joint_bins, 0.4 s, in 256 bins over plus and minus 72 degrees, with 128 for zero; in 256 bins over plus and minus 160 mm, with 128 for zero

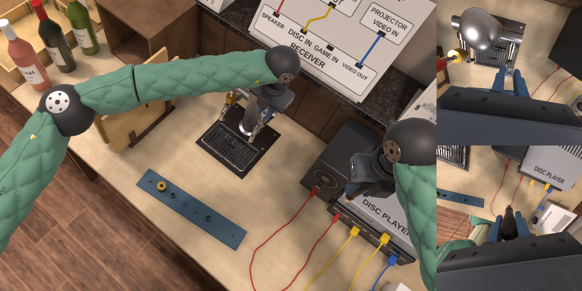R joints -35 106 64 107 111 -111 -156, 603 -536 393, 0 0 -100, 17 -99 0, 26. L joints 104 -8 -91 57 -77 95 -140, 839 -309 235, 0 0 -100, -42 -91 0, 18. Torso joints 572. Base. Camera 269 -274 1073, 45 7 -89, 27 -96 6

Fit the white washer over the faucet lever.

128 128 128 128 128 128 128 1 126 129 127 130 127 126 129 31 128 128 128 128
